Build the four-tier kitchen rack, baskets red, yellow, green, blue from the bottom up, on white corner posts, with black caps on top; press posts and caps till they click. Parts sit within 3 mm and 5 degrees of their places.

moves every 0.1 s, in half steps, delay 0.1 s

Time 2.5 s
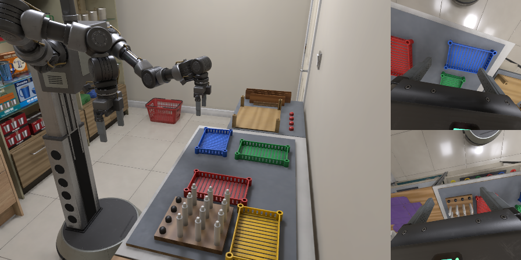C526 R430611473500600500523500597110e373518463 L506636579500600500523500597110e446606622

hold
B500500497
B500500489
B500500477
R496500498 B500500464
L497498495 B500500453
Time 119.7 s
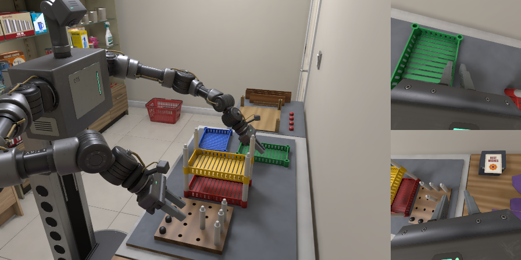C526 R492636405571571504505500400038e387584375 L578675550567571479470500405018e485607603

L500540500
L500544500
L500542500
L500530500500498500500
L498518501
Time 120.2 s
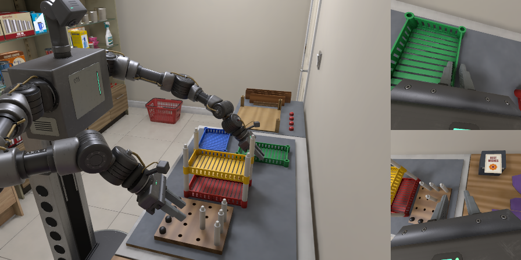C526 R492636405571571504505500400038e387584375 L578684550567571479470500405018e483612599

hold
hold
L500498500500500500482
hold
hold
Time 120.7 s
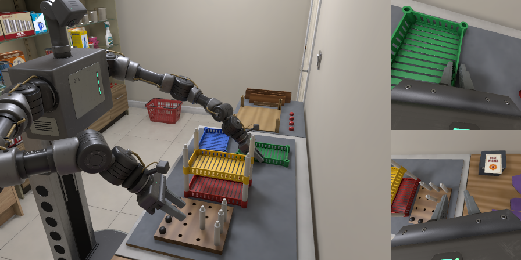C526 R492636405571571504505500400038e387584375 L578687550567571479471500404009e483614598

hold
L500498500
L500490500
L500480500
L500474500
L498474501
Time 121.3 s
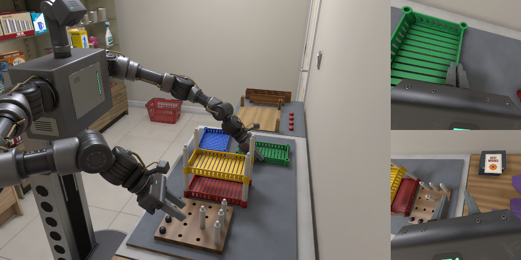C526 R492636405571571504505500400038e387584375 L578685550567571479471500404003e483613598

L498484501
hold
hold
L500498500
R498492501e503486501 L500490500e500490500
R498478501e503472501 L500478500e500478500
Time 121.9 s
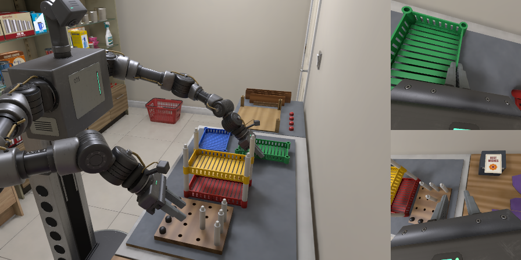C526 R492636405571571504505500400038e387584375 L578682550567571479471500404003e484611600

R500462500e503462501 L500462500e501464502
R497452499e503462501 L498452501e502458506
R498456501500502500500e503462501 L498454501e501460504
R498458501e503462501 L498458501e499460503
R500464500e501462502 L500462500e499462498
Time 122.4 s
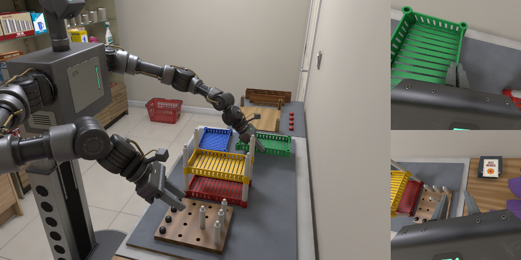C526 R492627405571571503505500400038e387575375 L578672550567571479471500404003e484602601

R500460500e500460500 L500460500e500460500
R500460500e500460500 L500460500e500460500
R500460500e500462500 L498460501e501462502
R500464500e500464500 L498462501e500462500
R498462501e500462500 L498462501e500460500
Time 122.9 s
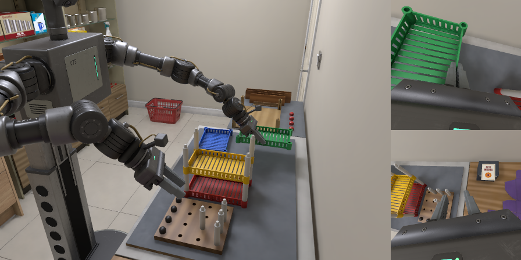C526 R492617405571571503504500400038e387565375 L578662550567571479471500404003e484592601

R498460501e500460500 L500460500e500460500
R499460498e500460500 L500460500e500462500
R499462498e500462500 L500462500e499464498
R500468500e500464500 L500468500e498466497
R498480501e500472500 L500478500e498472494
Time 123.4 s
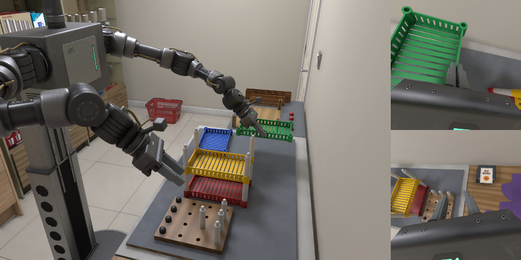C526 R492607405571571503504500400038e387555375 L578653550567571479471500404003e484582601

hold
R500500500
hold
hold
hold
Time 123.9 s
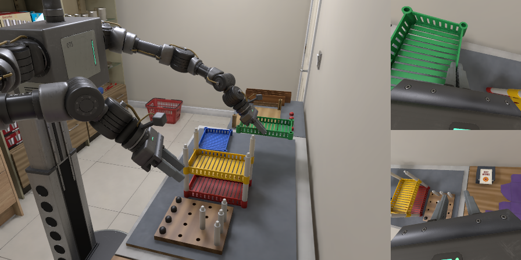C526 R492605405571571503504500400038e387552375 L578650550567571479471500404003e484579600

L492490491
L482480481
L467464462
L454452446
L443442432
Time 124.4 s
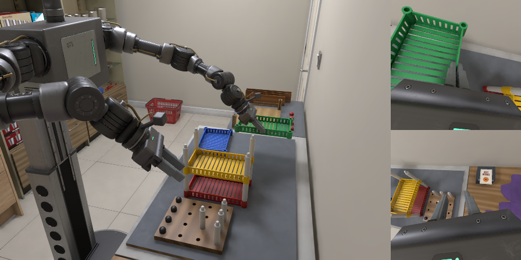C526 R492605405571571503504500400038e387552375 L575647546568571479471500404003e484577602

L437438427
L434438424
L433442422
L433446418502500499500
L430450417
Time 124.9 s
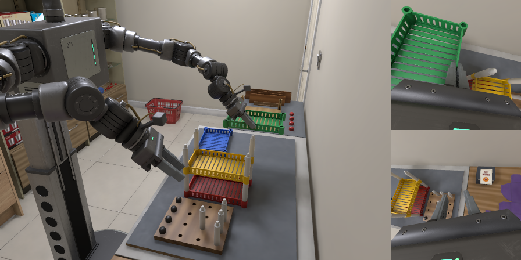C526 R492605405571571503504500400038e387552375 L559632527568571479471500404003e486572600

L429458415
L427462412
L424472411
L423480410
L424490411500498500500
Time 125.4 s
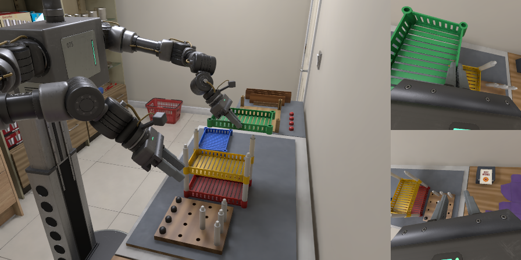C526 R492605405571571503504500400038e387552375 L541622506568570480471500404003e486570583

L425496413
L430498417
L437500427
L456508452
L476514475
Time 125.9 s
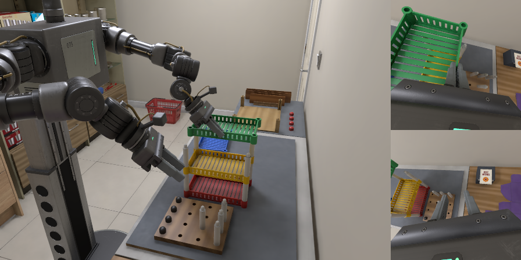C526 R492605405571571503504500400038e387552375 L522620484568570480472500404003e480571560

hold
L500504500
hold
hold
hold
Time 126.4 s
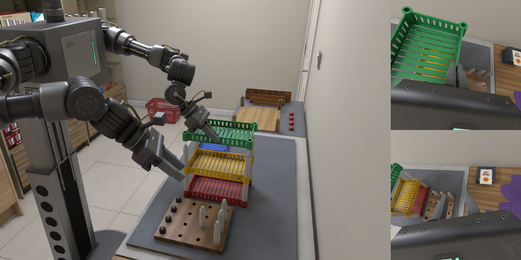C526 R492605405571571503504500400038e387552375 L520623480568571480472500404003e478572557

hold
L498504501
L498510501501500502500
L498518501
L498520501
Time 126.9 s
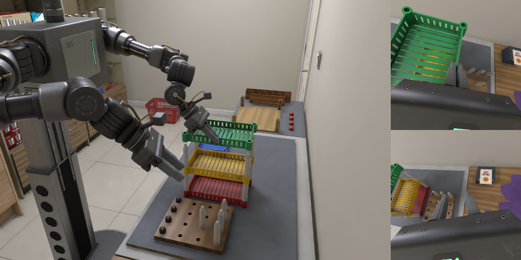C526 R492605405571571503504500400038e387552375 L519624480568571480472500404003e478572557

L498522501
L498522501
L500520500
L501518502
L501514502
